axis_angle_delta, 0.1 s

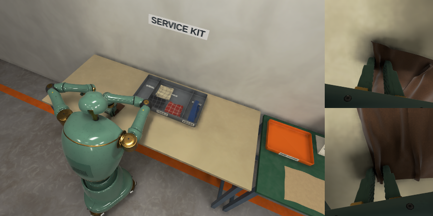R 387 59 14, 0 -1 -100, 100 -6 0, 16. L 404 234 13, -1 1 -100, 100 -7 -1, 17. Base. Camera -352 -580 1287, 60 17 -78, 36 -93 7

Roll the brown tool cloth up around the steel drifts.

right position: 0.1 0.0 0.0; gripper: 1.1
left position: -0.2 0.1 -0.2; gripper: 1.2
base: 0.0 0.0 0.0
